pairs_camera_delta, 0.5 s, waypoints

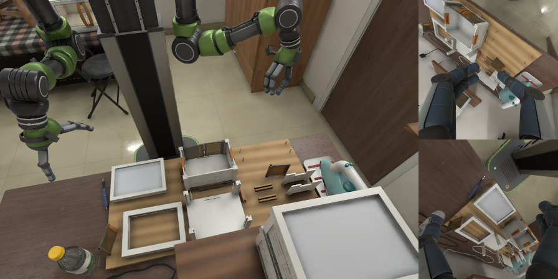R -422 39 695, 15 48 86, 37 -84 40, 126, tips 0 -89 136, 12 88 137, -12 89 137. L 227 -171 783, -25 88 40, 76 -8 65, 32, tips 0 25 146, 12 -24 147, -12 -24 146. Base. Camera 842, -1 -60 -80

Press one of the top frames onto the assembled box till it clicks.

R: position x=+105 y=+75 z=+31 rotation rx=-5.1 ry=-13.4 rz=-11.8 thumb thumb_x=+0 thumb_y=-1 thumb_z=+0 index index_x=+0 index_y=+1 index_z=+0 middle middle_x=+0 middle_y=+0 middle_z=+0 | L: position x=+0 y=+0 z=+0 grip=+1 thumb thumb_x=+0 thumb_y=+0 thumb_z=+0 index index_x=+0 index_y=+0 index_z=+0 middle middle_x=+0 middle_y=+0 middle_z=+0 | base forward=+0 left=+0 turn_left=+0.0
